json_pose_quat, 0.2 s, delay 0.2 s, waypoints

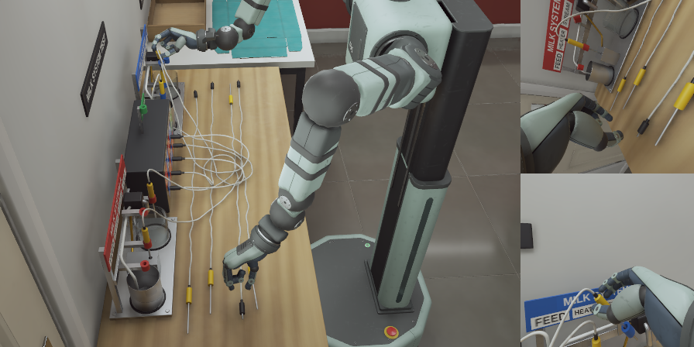R 628 -300 223, 77 52 -37, 64 -63 43, 20, tips 13 23 105, 20 55 106, 5 55 105, -8 34 56. L 426 433 84, 1 33 -94, -100 1 -1, 12, tips 13 -22 104, 12 -57 105, 5 -36 62, -8 -34 55. Base. Camera 437 1113 1039, -6 -73 -68, -100 7 1
{"right": {"position": [0.628, -0.300, 0.223], "rotation": [0.032, -0.710, -0.428, -0.559], "gripper": 0.020, "thumb": [0.013, 0.023, 0.105], "index": [0.020, 0.055, 0.106], "middle": [0.005, 0.055, 0.105], "ring": [-0.008, 0.034, 0.056]}, "left": {"position": [0.426, 0.433, 0.084], "rotation": [0.124, -0.692, 0.701, 0.116], "gripper": 0.012, "thumb": [0.013, -0.022, 0.104], "index": [0.012, -0.057, 0.105], "middle": [0.005, -0.036, 0.062], "ring": [-0.008, -0.034, 0.055]}, "base": [0.000, 0.000, 0.000]}

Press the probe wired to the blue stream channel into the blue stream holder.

{"right": {"position": [0.629, -0.298, 0.223], "rotation": [0.031, -0.707, -0.430, -0.560], "index": [0.020, 0.055, 0.105], "middle": [0.005, 0.056, 0.105]}, "left": {"position": [0.425, 0.433, 0.084], "gripper": 0.011, "thumb": [0.012, -0.022, 0.105], "middle": [0.005, -0.036, 0.063]}, "base": [0.000, 0.000, -0.001]}
